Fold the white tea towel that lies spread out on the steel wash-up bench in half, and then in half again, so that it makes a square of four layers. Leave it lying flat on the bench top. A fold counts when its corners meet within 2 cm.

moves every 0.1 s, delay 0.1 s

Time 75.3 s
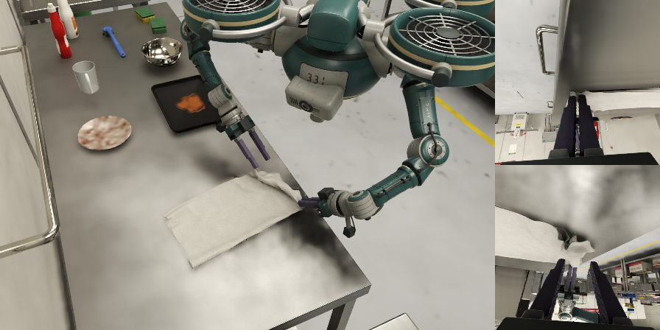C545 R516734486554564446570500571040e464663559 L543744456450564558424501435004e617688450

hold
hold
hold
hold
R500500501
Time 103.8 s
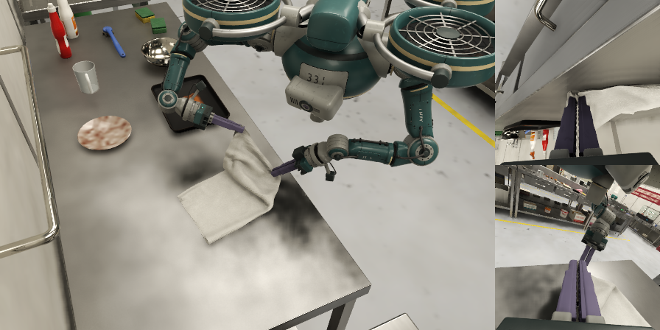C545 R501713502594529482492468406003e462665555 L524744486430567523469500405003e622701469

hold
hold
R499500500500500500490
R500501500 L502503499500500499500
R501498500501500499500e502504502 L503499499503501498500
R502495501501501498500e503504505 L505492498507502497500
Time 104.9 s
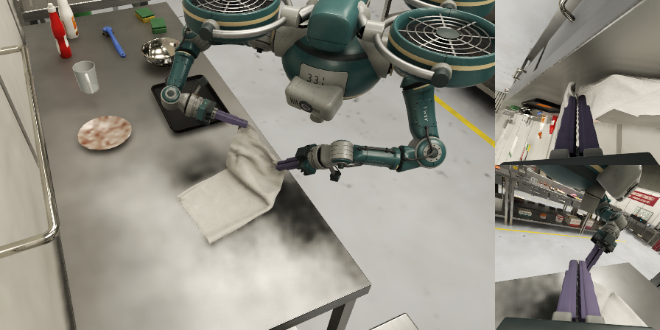C545 R505707503595523478485471405002e466668561 L528731483440562550463534414003e620693456

R513481507504504493500e518510519 L510461494526509489500
R513480508504504493500e519509519 L509462494525509488500
R514480508504504493500e521510519 L510463494525509487500
R514481507503504493500e522510518 L511464494523508484500
R515483507503504494500e522510515 L511466493521507481500
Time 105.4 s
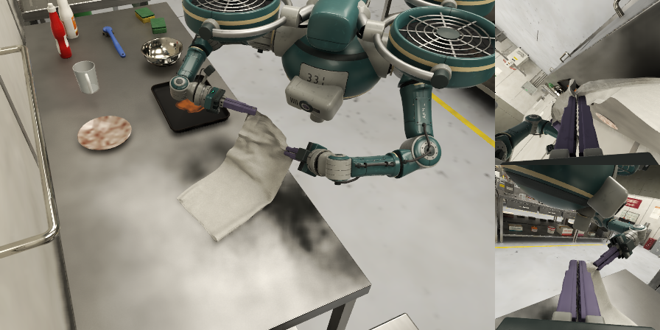C545 R512697506595514472475480405002e477673571 L534712480462544581465574443003e609686448

R514485506503503494500e522510513 L510471494518506482500
R512488505502502495500e520511510 L508476495515504484500
R509491503502502496500e516509507 L506482497511503487500
R507493503501502497500e513506505 L504487498508503491500
Re507502503 L502493499505502495500
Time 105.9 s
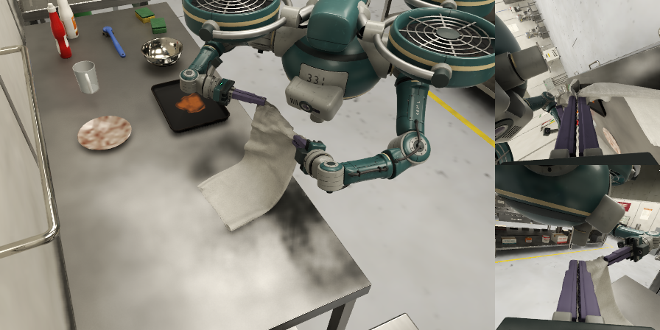C545 R517691508594507468469486406002e486677576 L537700477479531593483592465003e601680444

hold
L500500500
hold
hold
hold
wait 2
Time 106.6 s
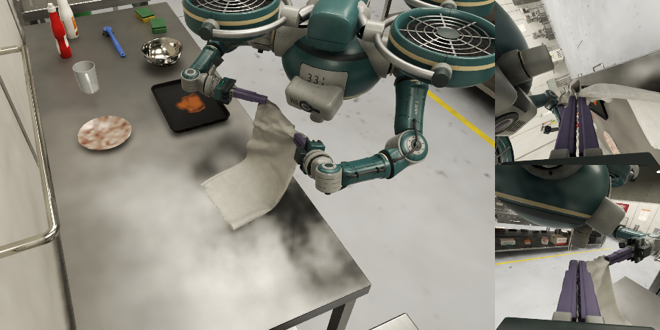C545 R517691508594507468469486406002e487677576 L538699477480530593485593467003e600680444

hold
R501502497505502498500e505506500 L502501498502497495500
R502504493509505496500e510511499 L504502495504494488500
R501506490513507493500e514515498 L505504491505492482500
R499508488516509491500e512511499 L504506489506490478500
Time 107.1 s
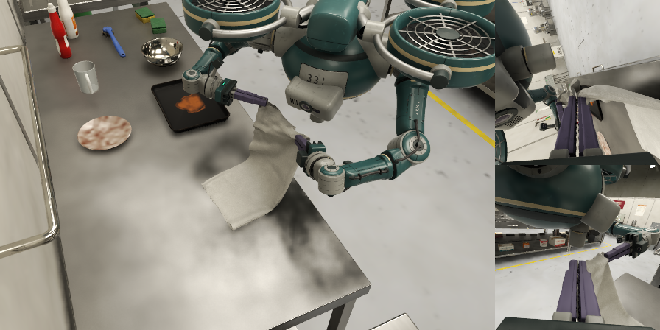C545 R518693506593505463463498407002e490681575 L539700475478529593501595470003e602680444

R497511487518510490500e507505500 L501508489509488475500
R496511488518510491500e507504500 L498508490510486474500
R495511490517508491500e508506499 L495508491512485475500
R494510491516508491500e506505499 L494508492513485476500
R493510492516507491500 L493508493513484477500
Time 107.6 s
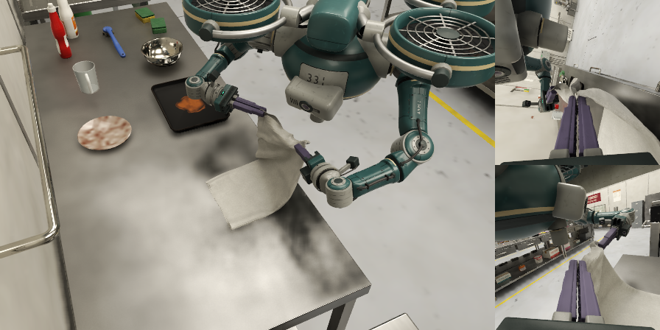C545 R516698500587502450452532418002e494684575 L538704470468524591547588493003e604680444

R492510493516507491500 L493509493514484476500
R491510492515507491500 L492510492514484477500
R490511491515508491500 L491510490514484477500
R487513489517509490500 L489510489514483479500
R484515487518512489500e494495500 L486511487515481480500
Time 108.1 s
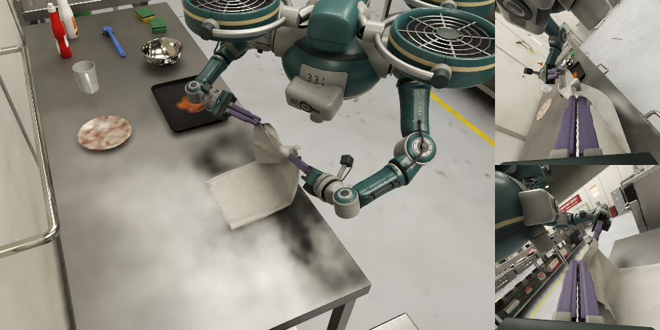C545 R510704496580503440451561438002e493683575 L533709466451520585575559530003e606682445

R478518484520515487500 L482513485515479482500
R474520483521517486500 L478514483516478483500
R471521481521518485500 L476514483515478485500
R470522480521519486500 L474515482515478485500
R468524479520520487500 L473516481512478486500
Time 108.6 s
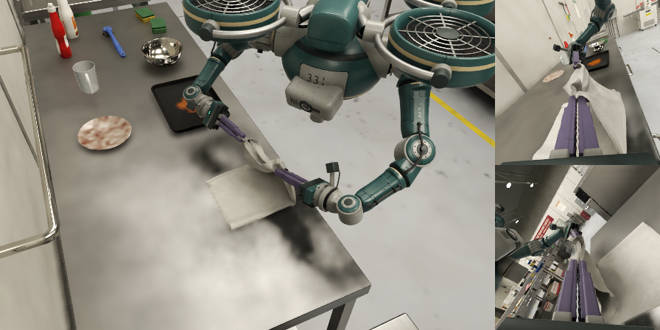C545 R497714487561510421458588479002e490683574 L522716458428517567569523569002e607686448

R466525477519522487500 L471518479510478487500
R466527478518523488500 L471519479507479488500
R468528480518523489500 L473521480505480488500
R473527483517521491500 L476522484502483488500
R477525486515518493500 L480522487499486489500
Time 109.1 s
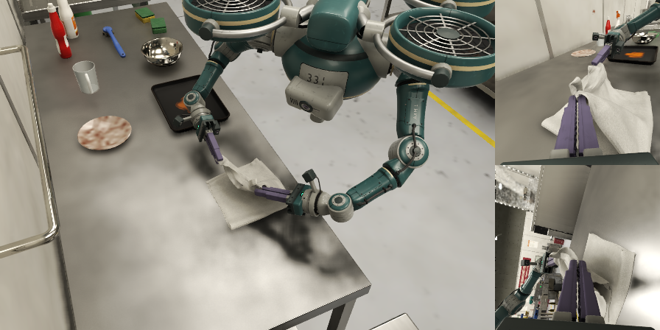C545 R481727477532527409479596521002e487683572 L508726448413528541543501590002e604688450

R483520491512514496500 L486518490497489491500
R489515494510510497500 L491514492497492493500
R495508497506506498500 L495508496498495495500
L498503498
L500500500500500500500
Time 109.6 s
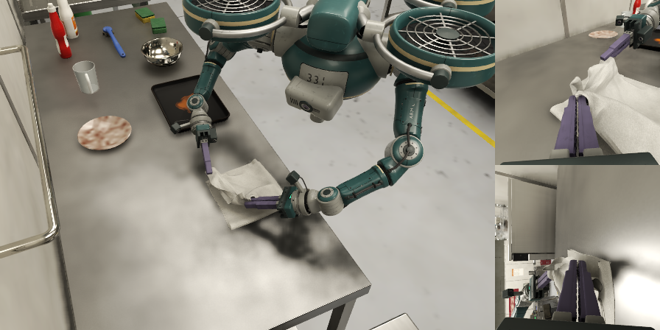C545 R476734474519538410489592537002e484682571 L503732445413539529532500595002e602687449

hold
hold
L500500500
hold
R505494503497497501500 L504496502500503502500
R511486506494493502500 L509490504501506504500
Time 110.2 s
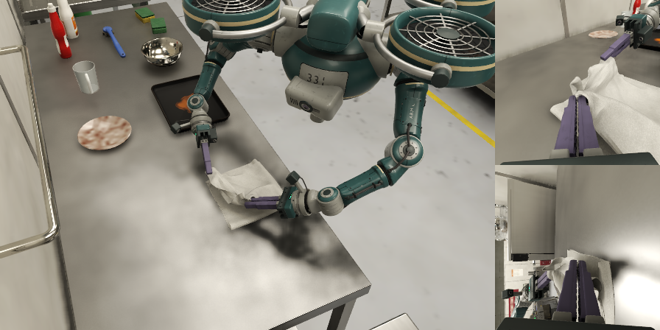C545 R476733474520537409488593535002e485682571 L503732445413538531534501594002e602687449

R519478510491489504500 L515484506501510506500
R525472512488486505500 L519480509501513508500
R531468515486484506500 L522478511500516510500
R534466517485483507500 L524477512499518511500
R535467518484483509500e519500510 L525478512497520511500
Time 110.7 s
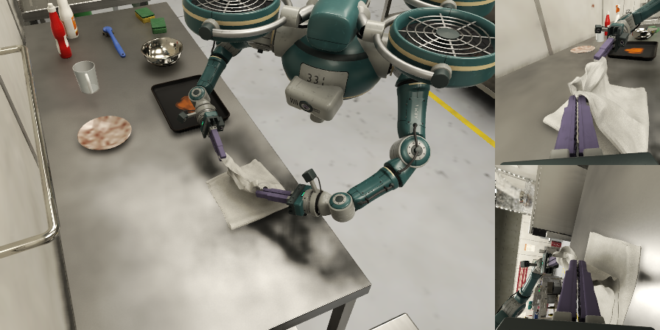C545 R490719481539522411472595511002e491680577 L513722450418526551554507584002e605686448

R536469519483483510500e523505507 L525480513494521511500
R537472519483482512500e526508505 L525482514492522512500
R539474520482482513500e527510502 L525483514490523513500
R539478520481483514500e527511500 L525486513489523513500
R538482520481484514500e527511498 L525488513488521513500
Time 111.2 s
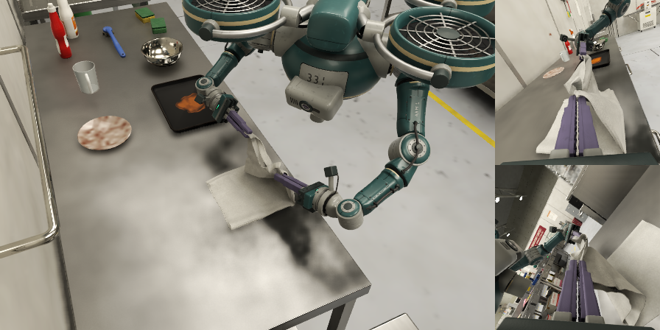C545 R509705490561508421454584472002e505683579 L526713456438519576577531555002e602683446

R533487518482485514500e520508498 L521491512489519513500
R528490515484487512500 L518493510490516511500
R522494512488490509500 L513496507493513509500
R517496509491492507500 L511497505494510507500
R510498505494495504500 L506499503496506504500
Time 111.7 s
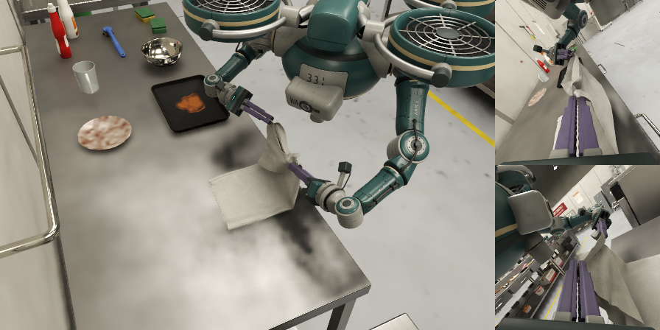C545 R523700497575504434447564444002e512685579 L535710460456522587580553528002e601680444

hold
hold
hold
hold
R500500501
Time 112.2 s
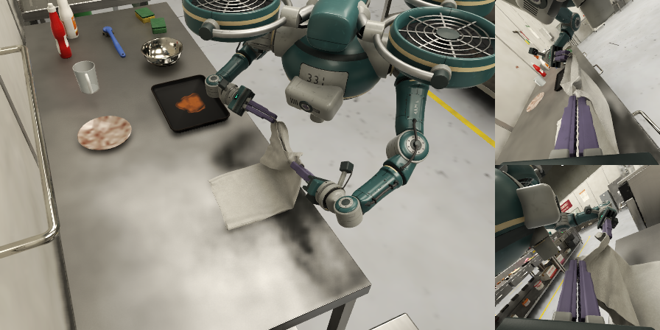C545 R524700498576503435448562441002e512685579 L536709461457523587580554525002e601680444

hold
hold
hold
hold
R498504498504503498500 L496504498502496497500
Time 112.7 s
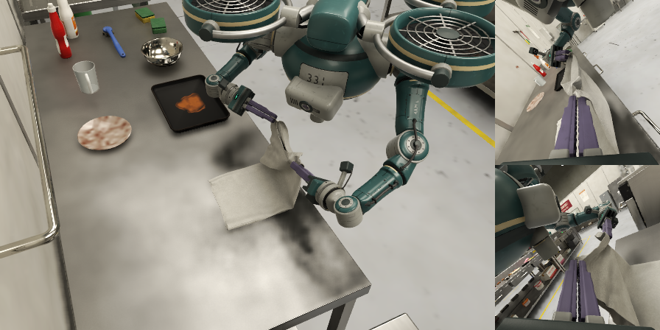C545 R524700498576503435448562441002e512685579 L536709461457523587580554525002e601680444

R494508495509507494500e510502498 L492508495505492493500
R487511491513511490500e513506496 L485510491508487490500
R480513486516513488500e507506496 L480511487510484488500
R471513482517514486500 L475511484512481486500
R465512480517515485500 L473511483513480486500
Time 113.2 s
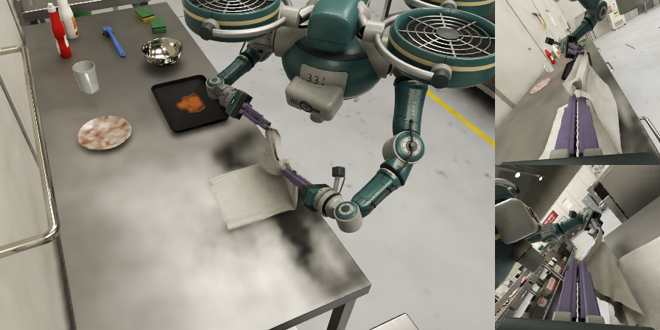C545 R516705493564506423452581467002e514687578 L527714456442520579580534550002e598682446

R461514479517517485500 L472512483513479487500
R461517480517518486500 L473514484511479488500
R462521481517519487500 L474516485509480489500
R464525483516519488500e490500498 L474517486507481491500
R465529485516519489500 L474520487504481491500
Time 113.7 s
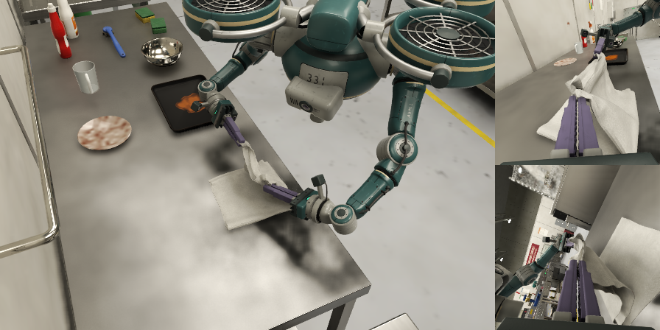C545 R496715483541517410471596505002e508689576 L513722448422521558561507579002e596685449

R468532486515519491500 L476522488502481490500
R474530488513517493500 L480521490500484491500
R479527491511515495500e488497500 L484519492498487492500
R484523494509511497500e481491503 L487516494498490494500
R489518497507508498500e480489503 L491512496498493495500
